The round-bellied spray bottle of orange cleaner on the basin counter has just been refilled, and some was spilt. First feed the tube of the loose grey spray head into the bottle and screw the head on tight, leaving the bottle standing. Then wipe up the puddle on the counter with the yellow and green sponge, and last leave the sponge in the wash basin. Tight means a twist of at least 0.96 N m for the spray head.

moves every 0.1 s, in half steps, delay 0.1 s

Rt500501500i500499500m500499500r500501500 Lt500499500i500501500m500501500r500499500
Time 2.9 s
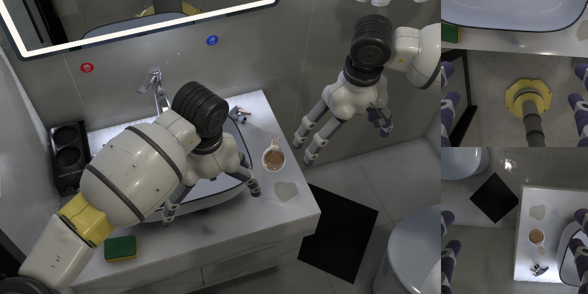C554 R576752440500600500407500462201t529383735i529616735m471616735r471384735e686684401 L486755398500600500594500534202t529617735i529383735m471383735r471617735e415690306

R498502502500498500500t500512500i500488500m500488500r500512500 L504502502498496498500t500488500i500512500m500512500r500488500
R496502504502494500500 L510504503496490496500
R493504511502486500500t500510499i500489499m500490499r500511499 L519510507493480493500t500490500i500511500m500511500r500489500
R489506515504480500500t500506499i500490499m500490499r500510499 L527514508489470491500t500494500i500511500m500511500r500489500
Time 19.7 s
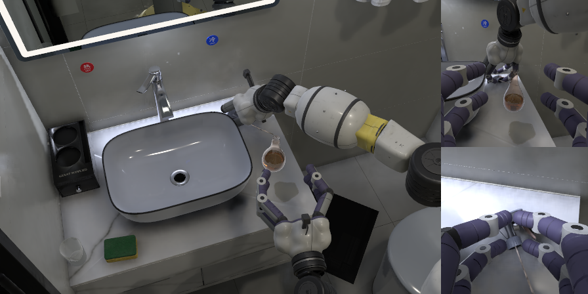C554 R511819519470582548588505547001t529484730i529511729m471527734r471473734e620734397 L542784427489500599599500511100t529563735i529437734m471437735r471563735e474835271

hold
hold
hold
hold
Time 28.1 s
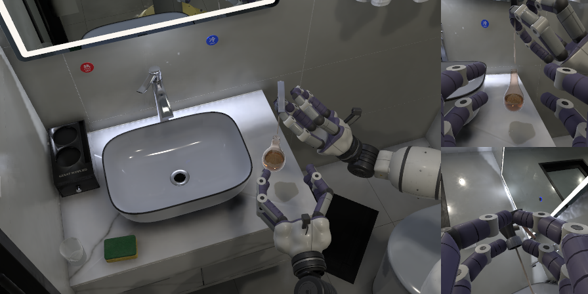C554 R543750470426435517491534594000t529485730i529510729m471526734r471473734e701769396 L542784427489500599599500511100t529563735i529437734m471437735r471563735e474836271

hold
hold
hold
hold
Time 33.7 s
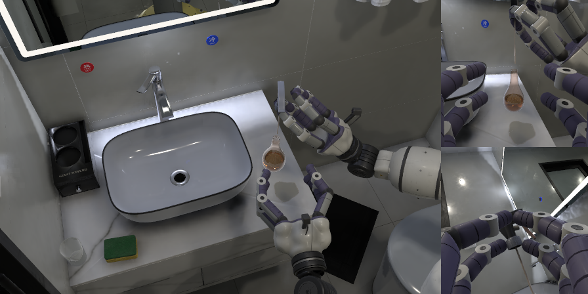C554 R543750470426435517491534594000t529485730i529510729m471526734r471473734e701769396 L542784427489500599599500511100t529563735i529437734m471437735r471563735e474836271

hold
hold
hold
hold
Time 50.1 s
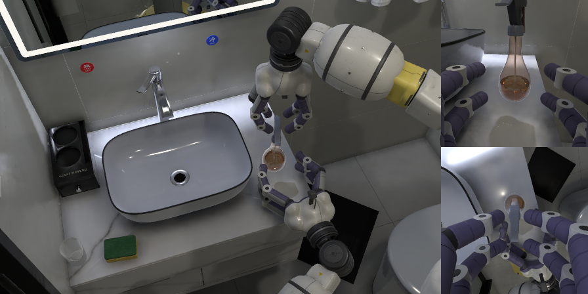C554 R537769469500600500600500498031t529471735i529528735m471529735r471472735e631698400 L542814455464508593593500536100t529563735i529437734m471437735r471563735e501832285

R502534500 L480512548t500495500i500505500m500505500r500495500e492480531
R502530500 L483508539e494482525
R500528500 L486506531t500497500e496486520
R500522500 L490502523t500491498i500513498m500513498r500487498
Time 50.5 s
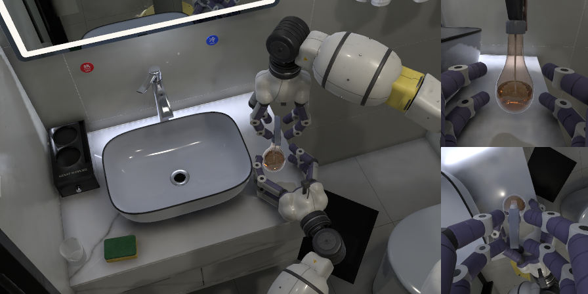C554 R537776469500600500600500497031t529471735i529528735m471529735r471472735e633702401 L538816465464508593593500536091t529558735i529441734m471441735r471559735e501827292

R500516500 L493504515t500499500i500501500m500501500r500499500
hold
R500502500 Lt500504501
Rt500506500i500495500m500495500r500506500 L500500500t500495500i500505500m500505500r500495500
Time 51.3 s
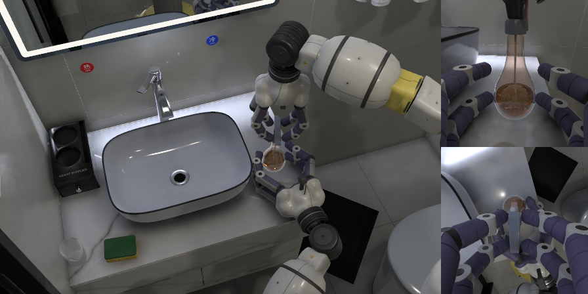C554 R537778469500600500600500497019t529478735i529523735m471524735r471478735e633703401 L538816467464508593593500536078t529551735i529448734m471448735r471552735e501827293

Rt500506500i500495500m500495500r500506500 Lt500495500i500505500m500505500r500495500
Rt500501499i500499499m500499499r500502499 Lt500495500i500505500m500501500r500499500
Rt500509496i500487495m500487495r500514494 Lt500495500i500505500r500500499
Rt500517491i500474488m500474488r500526487 Lt500495500i500505500
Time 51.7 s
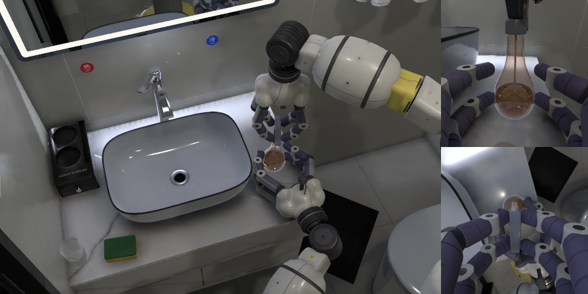C554 R537779469500600500600500497011t529483734i529520734m471521735r471482735e633703401 L538816467464508593593500536063t529544735i529455734m471451735r471549735e501827293

Rt500524488i500465483m500465483r500535482 Lt500495500i500505500
Rt500523489r500534483 Lt500495500i500505500
Rt500522490i500467484 Lt500495500i500505500r500501500
Lt500495500i500505500
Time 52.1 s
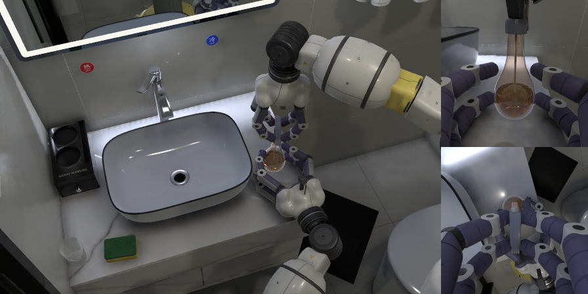C554 R537779469500600500600500497009t529484734i529519734m471520734r471483734e633703401 L538816467464508593593500536050t529537735i529461734m471451735r471550734e501827293

Lt500495500i500505500
Lt500499500i500504501
Li500504500
Lt500494498i500506498m500507498r500494499
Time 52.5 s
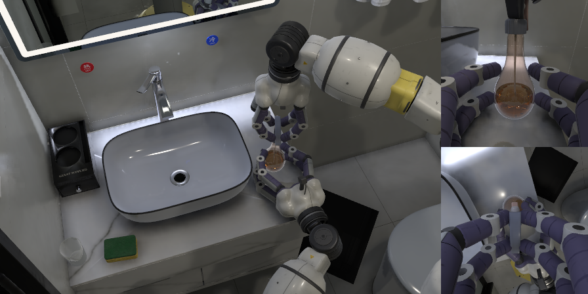C554 R537779469500600500600500497009t529484734i529519734m471520734r471483734e633703401 L538816467464508593593500536044t529535735i529466735m471451735r471550734e501827293

Lt500484495i500518494m500521495r500480496
Lt500476492i500530489m500533491r500468492
Lt500475491i500533487m500536490r500466491
Lr500468491
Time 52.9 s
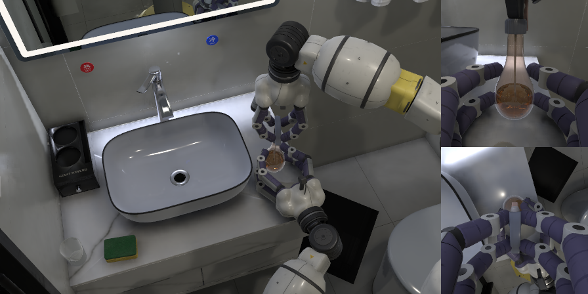C554 R537779469500600500600500497009t529484734i529519734m471520734r471483734e633703401 L538816468464508593593500536038t530532734i529468734m471455734r471545734e501827293

Lm500533490r500470491
Lm500531490
hold
hold
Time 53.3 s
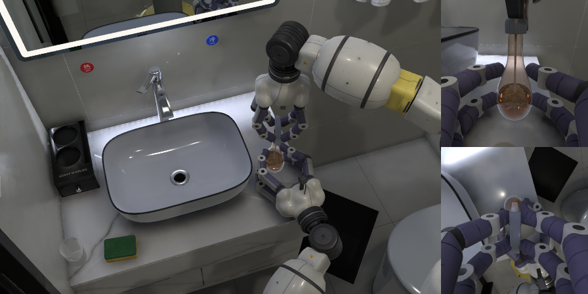C554 R537779469500600500600500497009t529484734i529519734m471520734r471483734e633703401 L538816468464509593593500536033t529530734i529471733m471459733r471542733e501827294

hold
R500502500 L500504498
R500504500500508500500 L500506498
R500504500502542500500 L500506500
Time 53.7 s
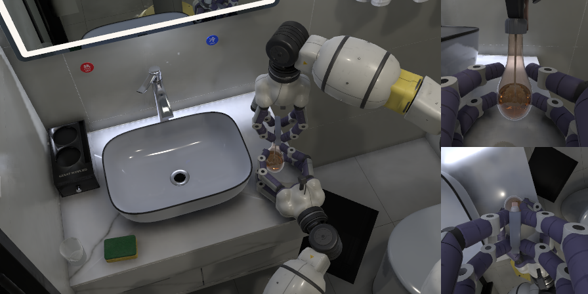C554 R537779469500600500600500495009t529484734i529519734m471520734r471483734e633703401 L538817467465508593593500536033t529530734i529471733m471459733r471542733e501827293

R500502502502578500500 L500506500
R500502502500598500500
R500502502500600500500
R500502502500602500500
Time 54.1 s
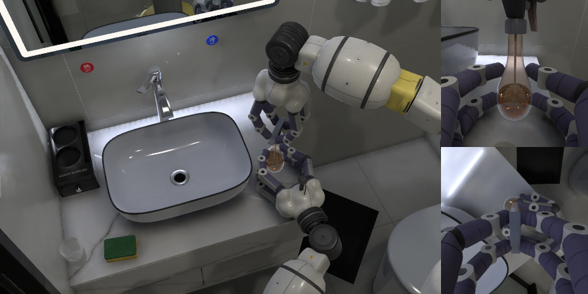C554 R537779469500600500584500446009t529484734i529519734m471520734r471483734e633703401 L538817467465508593593500535033t529530733i529471733m471459733r471542733e501827293

R500502500500602500500
R500502502500602500500
R500502500500600500500e500490498
R500502500500598500500
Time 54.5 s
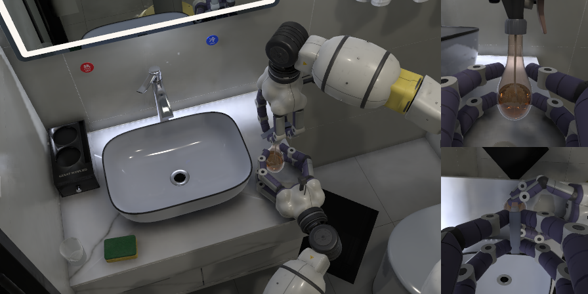C554 R537779469500600500527500404009t529484734i529519734m471520734r471483734e633702401 L538817467465508593594500535033t529530733i529471733m471459733r471542733e501827293

R500502500500600500500
R500500500500600500500
R500500500500602500500
R500500500500600500500
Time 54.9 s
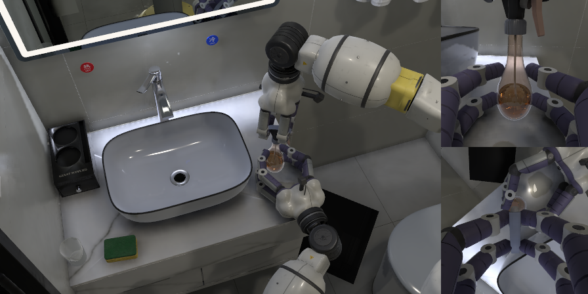C554 R537779469500600500456500410009t529484734i529519734m471520734r471483734e633700400 L538817467465508593594500535033t529530733i529471733m471459733r471542733e501827293

R500500500500598502500
R500500500500598502500
R500500500500600500500
R498500500500598500500
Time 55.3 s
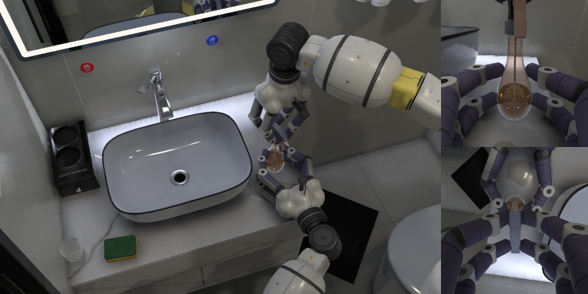C554 R537779469500600500408500461009t529484734i529519734m471520734r471483734e633699400 L538817467465508593594500535033t529530733i529471733m471459733r471542733e501827293

R498500500500600500500
R500500500500590502500t500516493i500476490m500476490r500524490
R500500500500556502500t500505499i500493498m500493498r500507498e502486500
R500500500500522500500t500499500i500501500m500501500r500499500
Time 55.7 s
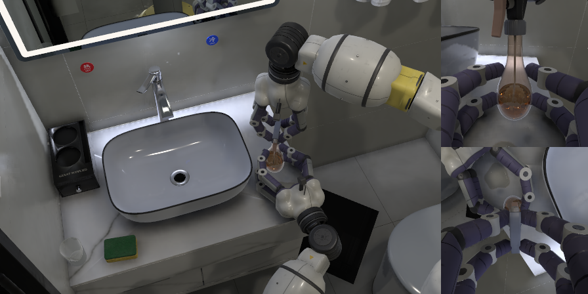C554 R537779469500600500404500527009t529484734i529519734m471520734r471483734e633698400 L537817467465508593593500536033t529530733i529471733m471459733r471542733e501827293

Rt500497500i500503500m500503500r500497500
Rt500494499i500505499m500504499r500494499
Rt500491500i500508500m500508500r500492500
Rt500492500i500505500m500505500r500493500
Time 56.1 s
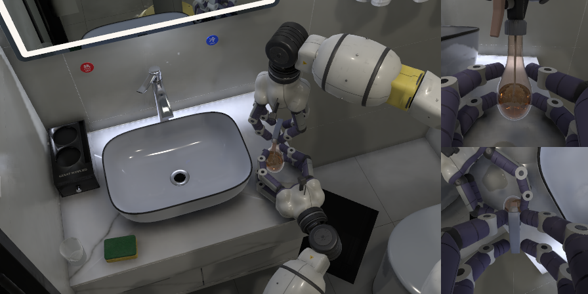C554 R537779469500600500405500530022t529476734i529524734m471525734r471476734e632696399 L538817467465508593593500536033t529530733i529471733m471459733r471542733e501827293

Rt500496501i500503501m500502501r500496501
R500496502r500499500
R500480500t500501500
R500462500
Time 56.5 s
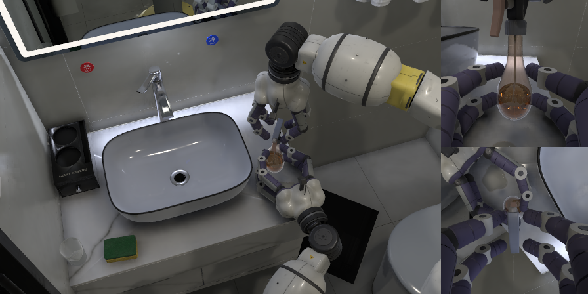C554 R537778469500600500405500530029t529472735i529527735m471528735r471473734e632696399 L538817467464508593593500536033t529530733i529471733m471459733r471542733e501827293

R500454500
R500458502500490500500
R500476500500456500500
R500494500500422500500
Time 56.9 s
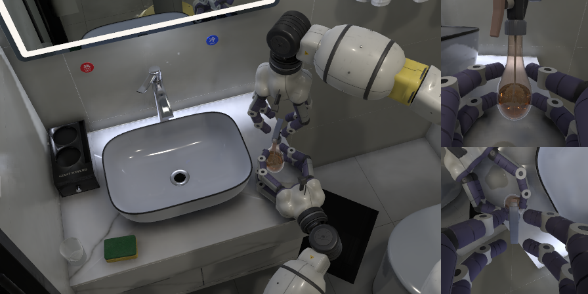C554 R537770469500600500403500525029t529473734i529527735m471527735r471473734e632693398 L538817467464508593593500536033t529530733i529471733m471459733r471542733e501827293

R500502500500402500500
R500502500500400500500
R500500500500400500500
R498500500500402498500
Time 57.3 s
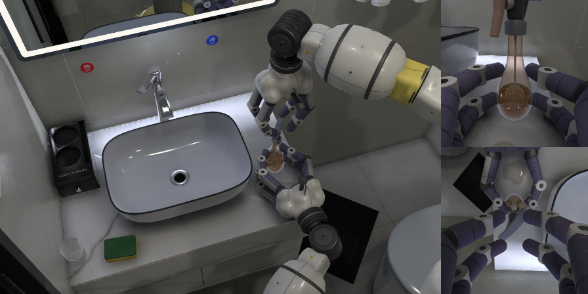C554 R537770469499600500414500449029t529473734i529527735m471527735r471473734e632694399 L538817467464508593593500536033t529530733i529471733m471459733r471542733e501827293

R498502500500404498500
R498502500500402500500
R502500502500404500500
R502500502502402500500
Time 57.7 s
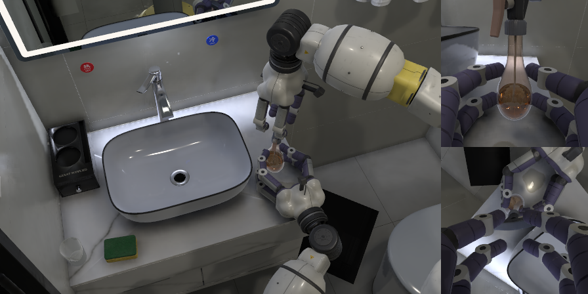C554 R537770469500600500468500405029t529473734i529527735m471527735r471473734e632696399 L538817467464508593593500536033t529530733i529471733m471459733r471542733e501827293

R498502500502402500500
R498502500500402500500
R500502500500402500500
R500500500500404500500
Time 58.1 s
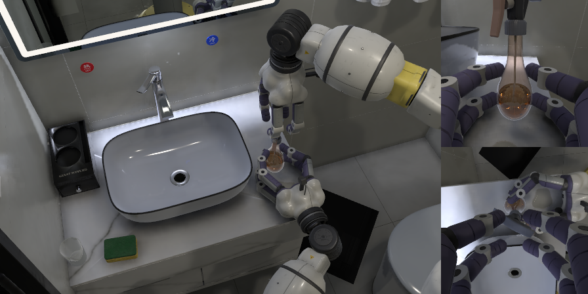C554 R537770469500600500538500407029t529473734i529527735m471527735r471473734e632697400 L538817467464508593593500536033t529530733i529471733m471459733r471542733e501827293

R500498500502402500500 Lm500528492
R498500502502402500500
R500502500500404500500
R502510500500424500500
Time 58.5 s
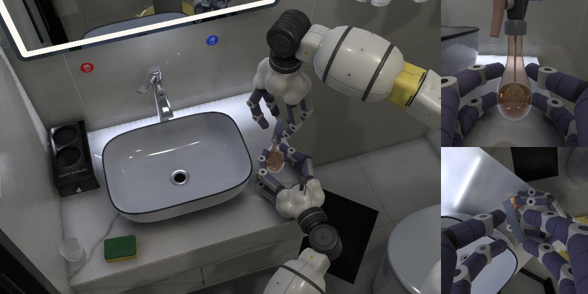C554 R537770469500600500585500447029t529473734i529527735m471527735r471473734e632698400 L538817467464508593593500536033t529530733i529471733m471459733r471542733e501827293

R500526500500462500500
R500542500
R500546502500500500500
R500536502
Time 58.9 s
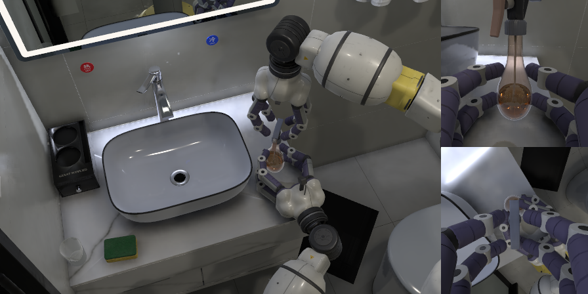C554 R537776469500600500596500471029t529473734i529527735m471527735r471473734e632701400 L538817467464508593593500536033t529530733i529471733m471459733r471542733e501827293

hold
hold
hold
Rt500505500i500495500m500495500r500504500
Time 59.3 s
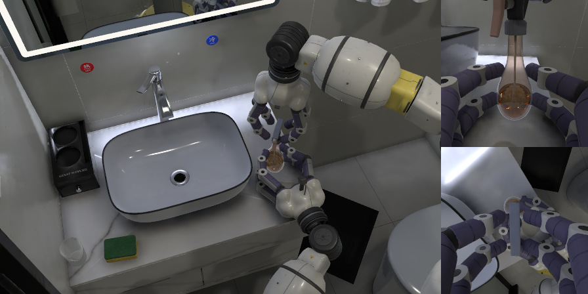C554 R537779469500600500596500471029t529473734i529527735m471527735r471473734e633703401 L538817467464508593593500536033t529530733i529471733m471459733r471542733e501827293

hold
Rt500505500i500495500m500494500r500504500
Rt500505500i500495500m500494500r500504500
Rt500505500i500495500m500494500r500504500
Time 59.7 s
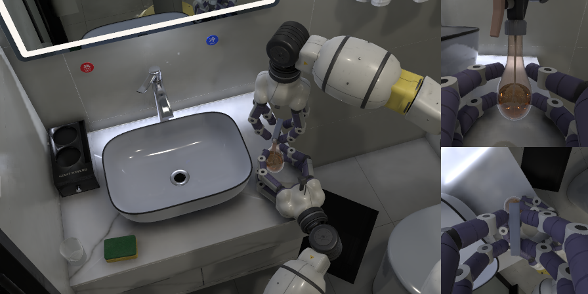C554 R537779469500600500596500471018t529479734i529522735m471522735r471477734e633703401 L538817467464508593593500536033t529530733i529471733m471459733r471542733e501827293

Rt500501500i500499500m500499500r500504500
Rt500499499r500504500
Rr500504500
Rr500505500
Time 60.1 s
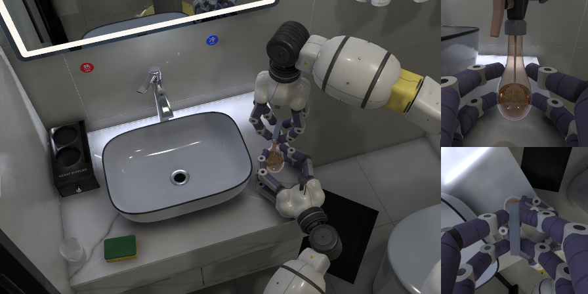C554 R537779469500600500596500471017t529479734i529521735m471521735r471482735e633703401 L538817467464508593593500536033t529530733i529471733m471459733r471542733e501827293

Rt500508497i500487495m500486494r500511495
R500502500t500517493i500474489m500473488r500523489
Rt500523490i500465483m500464483r500533483
Rr500532484
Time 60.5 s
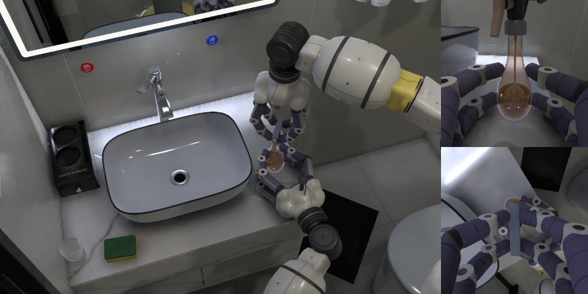C554 R537779469500600500596500471011t529482733i529519734m471518734r471484734e633703401 L538817467464508593593500536033t529530733i529471733m471459733r471542733e501827293

Ri500467484
Rm500467484
hold
hold
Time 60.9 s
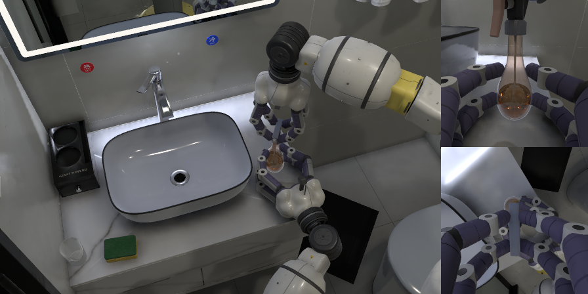C554 R537779469500600500596500471011t529482733i529519734m471518734r471484734e633703401 L538817467464508593593500536033t529530733i529471733m471459733r471542733e501827293

R500502500
R500504500500508500500
R500506500500540500500
R498504500500576500500
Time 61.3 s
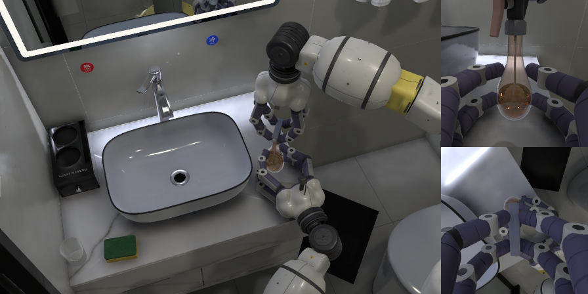C554 R537779469500600500592500461011t529482733i529519734m471518734r471484734e634703401 L538817467464508593593500536033t529530733i529471733m471459733r471542733e501827293

R498504500500596500500
R500504500500602500500
R500504500500598500500e500492498
R500504500498598500500
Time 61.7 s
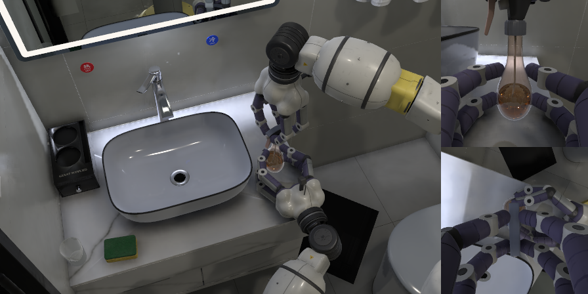C554 R537779469500600501545500411011t529482733i529519734m471518734r471484733e633702401 L538817467465508593593500535033t529530733i529471733m471459733r471542733e501827293

R498504500498600500500
R498504502500602500500
R498504500500600500500
R498504500500598502500e502488500
